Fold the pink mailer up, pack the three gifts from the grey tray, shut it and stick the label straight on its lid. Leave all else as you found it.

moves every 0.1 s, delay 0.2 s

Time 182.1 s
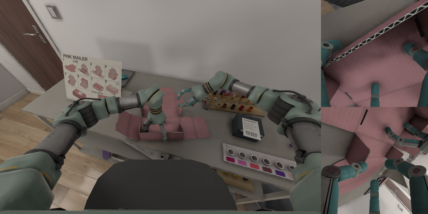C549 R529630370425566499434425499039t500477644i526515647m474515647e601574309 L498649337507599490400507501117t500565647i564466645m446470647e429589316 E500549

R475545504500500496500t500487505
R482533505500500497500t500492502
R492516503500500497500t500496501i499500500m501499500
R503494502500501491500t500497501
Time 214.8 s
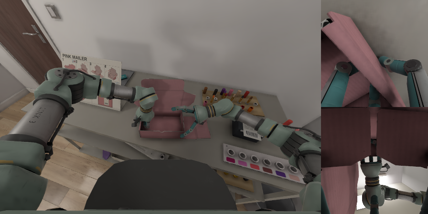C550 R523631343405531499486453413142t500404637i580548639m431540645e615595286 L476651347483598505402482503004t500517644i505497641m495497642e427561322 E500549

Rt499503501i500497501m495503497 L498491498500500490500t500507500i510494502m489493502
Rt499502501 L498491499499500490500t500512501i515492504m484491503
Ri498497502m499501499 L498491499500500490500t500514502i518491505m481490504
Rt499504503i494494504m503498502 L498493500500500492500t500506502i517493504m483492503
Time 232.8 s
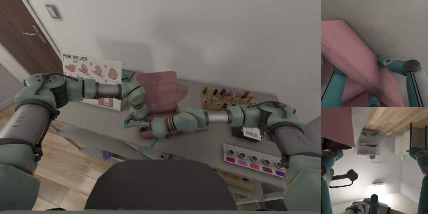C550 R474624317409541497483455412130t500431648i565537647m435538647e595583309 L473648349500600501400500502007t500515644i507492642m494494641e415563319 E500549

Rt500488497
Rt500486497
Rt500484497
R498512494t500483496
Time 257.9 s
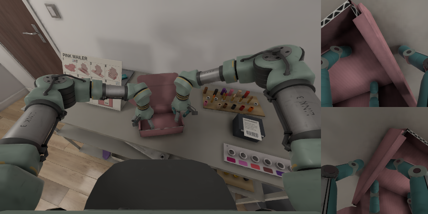C550 R527638353500600500401500489045t500470647i526515647m474515646e578544321 L481649347502600500401502489094t500556646i547473646m453471646e420565320 E500549

R511478499501500492500 Li505493501m495498500
R513488500501500491500
R511499500501500492500 Li506492500
R507509501500500495500
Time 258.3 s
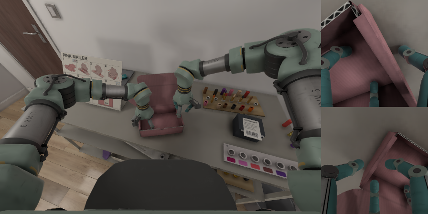C550 R530627352506600501401506488045t500470646i526515647m474515646e579535319 L481649347502600500401502489094t500556646i546473647m452472647e420565320 E500549

R503516500 Li506492500
R501519498
R501518497 Li507492501m494499501
R502519496
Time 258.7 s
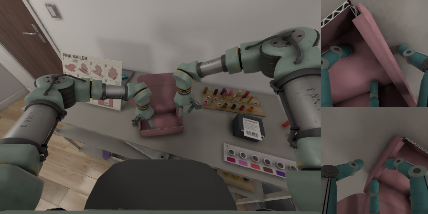C550 R532630353512599501401512489044t500470646i526515646m474515646e576535320 L481649347502600500401502489094t500556646i547473646m453472646e420565320 E500549

R503521496
R504520497i501503502m501503502
R505520497i501505503m501505503 Li509492500m497500500
Ri501506504 Lm498501500
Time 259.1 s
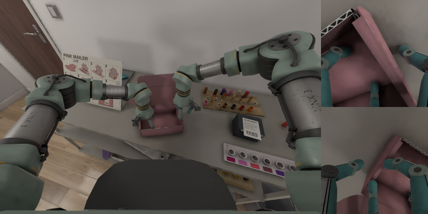C549 R531631353511599502401511489043t500470646i526511644m472511644e577537321 L481649348502600500401502489096t500556646i546472647m449471647e421565321 E500549

R505513498i501507505m501506504 Lm499501500
R505503500i501508505m501507504 Li509492500m500501500
R505493501i502509505m501508504 Lm501502500
R503487501i502508504m501508503 Li509492500m501502500
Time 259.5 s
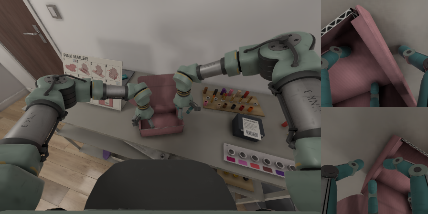C549 R531631353510599502401510488043t500470646i526512645m473512645e577537321 L481649348502600500401502489097t500555646i547472646m448471647e421565321 E500549

R501485500i502506502m501506502 Li509492501m501502501
R500487499i500499499m500499499 Lm501501501
Ri499496498m500496498 Li504494501m501500501
Li502496501m502500501
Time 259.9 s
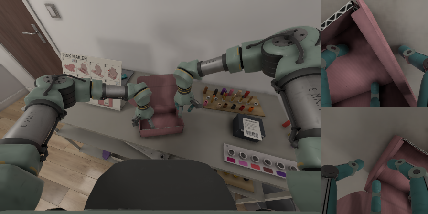C550 R532627353512599501401512488049t500470646i527520649m474520649e577534319 L481649347502600500401502489099t500555646i552470646m450473646e420565320 E500549

Ri500497499 Li500498501
R500499500 Li498499501m503500501
Rm500499500 Li497500501m504500501
Li496501501
Li495502501m505500501
Li494503501m506500501
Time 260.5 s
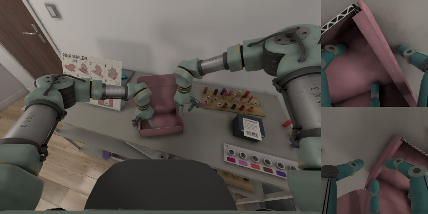C550 R532627353512599501401512488045t500470647i527515647m474515647e577533319 L481649347502600501401502489102t500555646i554468646m449472646e420565320 E500549

Li493504502
Li491504502m507500501
Li490505502
Li489506502m508500501
Li488507501m509500501
Li487507501
Li487507501m509500501
R506496497499500506500t500493500i506504500m493504500 Li486508501
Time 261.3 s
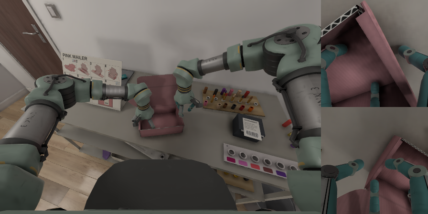C550 R532627353512599501401512488045t500470647i527515647m474515647e577533319 L481649347503600500401503488100t500555646i553469646m450472646e420565320 E500549

R520490491498500518500t500484500i513508500m486508500 Li485508501
R532484487498498528500t500479500i518511500m481511500
R536483487499494531500t500484500e587515462 Li485509501
R529485492504487526500e567515465 Li486508501
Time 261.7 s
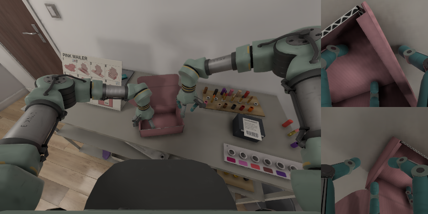C550 R535625351501600500401501488064t500459647i534520647m466520647e583534318 L482649347503600501401503489097t500555646i551470646m452472646e421565320 E500549

R517490496511478517500 Li487507501
R507493499517472509500
R503496501521469505500 Li491504501
R502496502522468503500 Li493503501m504500501
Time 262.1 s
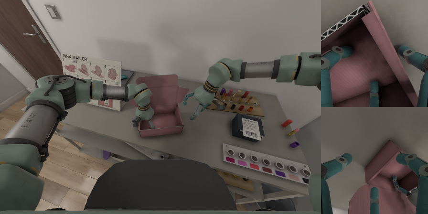C550 R543621349472596503408474470089t500447647i545526647m454526647e607538306 L481650347502600500401502489091t500556646i544475646m454473647e419565320 E500549

R504496503522468504500 Li494503501
R504496503522468504500 Li495503501m503501501
R503496504522468504500 Li496502501
R502497504523468504500 Li497501501m502501500
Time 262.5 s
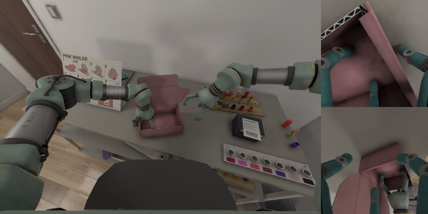C550 R544620350464592516428483433089t500447647i545526647m454527647e616541300 L481650347503600500401503489091t500556646i544475646m454472647e420565320 E500549

R501497505523468504500e515511486 Li498501501
R501497510521471503500 Li499500501m501501500
R500496519518475503500 Li499500502
R498497526513482502500 Li500499502m500502501
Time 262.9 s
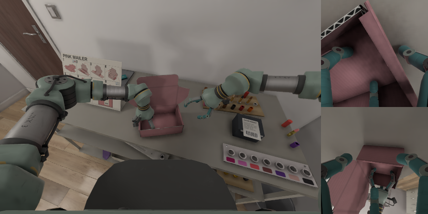C550 R545619352452585524459502409089t500447647i545526647m454527647e622545294 L481650347502600500401502489091t500556646i544475646m454472646e420566320 E500549

R496498531 Li501499502
R493498528503496500500 Li502498502m499502501
R489499521 Li503498502
R483499511 Li504497501m498502501
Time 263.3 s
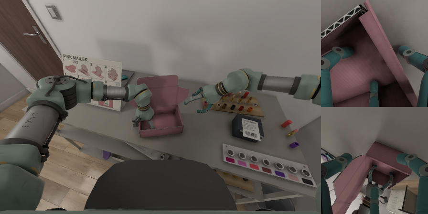C550 R544619361445580525477515404089t500447647i545526647m454527647e621549295 L481651347502600500401502489091t500556646i544475646m454472646e420566320 E500549

R474499501
R472499492 Li505497501m497502501
R479499482 Li506496501m496502501
R490499475 Li507496502
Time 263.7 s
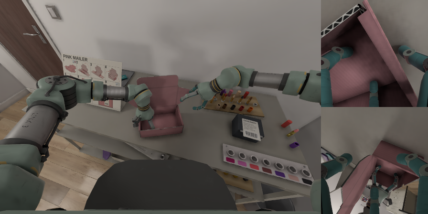C550 R539619364445580525478515404089t500447647i545526647m454527647e617550299 L481651347502600500401502489091t500556646i544474646m455472646e420566320 E500549

R498501472 Lm495502501
R498503471 Li508495501
R494505470e507497493 Li509495501m494503501
R487505470t500502500e503497497 Li510494501m493503501
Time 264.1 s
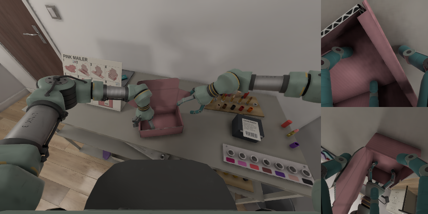C550 R535619356446580526477515404090t500446647i545526647m454527647e617548299 L481651347502600500401502489091t500556646i544474647m455472647e420566320 E500549

R480505471e495498504 Li511494501
R472502477t500504500 Lm494502500
R465498486t500505500 Li511494501m495501500
R459495498t500505500 Li512494501
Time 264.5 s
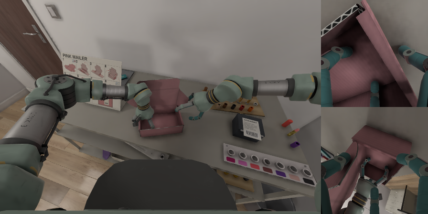C550 R531619347446580526477516404091t500444647i545526647m454527647e619546297 L481649348502600501401502489093t500556646i545474647m451473647e420565320 E500549

R457492510t500504500 Li512493500
R459493520 Li512493500m498500500
R464494529t500503500e463497526 Li513493500
R473497532 Lm499500500
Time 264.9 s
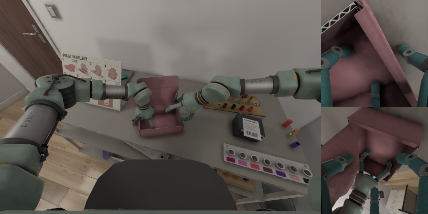C550 R518618347446580525477515404089t500448646i545526647m454527647e612546304 L481649348502600500401502489095t500555646i546473647m450473647e420565320 E500549

R482499530
R491500522t500498501 Li513493500m500500501
R496500513t500497501 Lm500500501
Rt500495501 Li513494500m501500500
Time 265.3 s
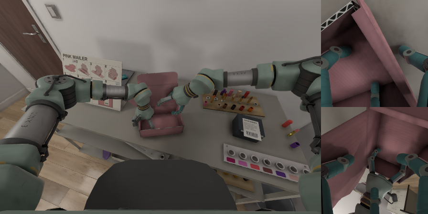C550 R510618357446580525478515404086t500451646i545526647m454527647e601546311 L481650348502600500401502489095t500555646i547472646m450473646e420565320 E500549

Rt500495500 Li514494500
R502499492t500494500
R507498477t500493500 Lm502500500
R516498463
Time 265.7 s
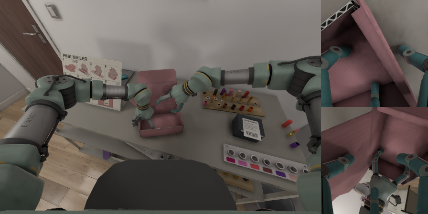C550 R509618359446580525477515404087t500451647i545526647m454527647e599546312 L481650348502600500401502489096t500555646i547472646m450472646e420565320 E500549

R527501456t500495500e534498478 Li514494500
R533504456e537502474 Lm502501501
R534508457t500498499e535506473
R526508463e528508477
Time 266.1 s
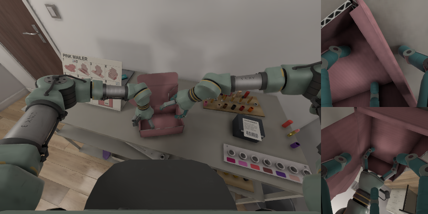C550 R515618348446580526477516404091t500445647i545526647m454527647e606546308 L481650348502600500401502488096t500555646i548472646m451472646e420565320 E500549

R515505476t500502500e517503486 Li508496500
Rt500503500 Li504498500
Li501499500m503500501
Rt500502500 Li498501501
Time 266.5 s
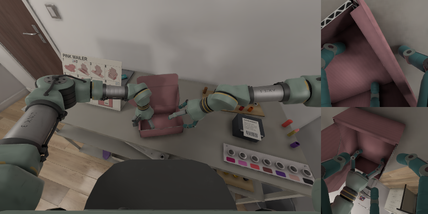C550 R524620337445580526477516404091t500444646i545526647m454527647e617548299 L481650348502600501401502488103t500555646i558468646m451473646e419565320 E500549

Li495502501
Li493503501m504500501
Li491504501
Li490504502
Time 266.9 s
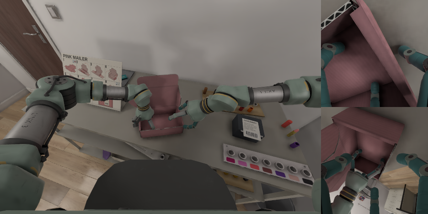C550 R524621337446580525478515404090t500447646i545526647m454527647e617548299 L481651347502600501401502489103t500555646i558468646m450473646e420566320 E500549

Li488505502m506499501
Li487506502
Li485507502m507499502
Li483507502m508499502
Li482508501
R499500500 Li482508501m509498501
Li483508501m510498501
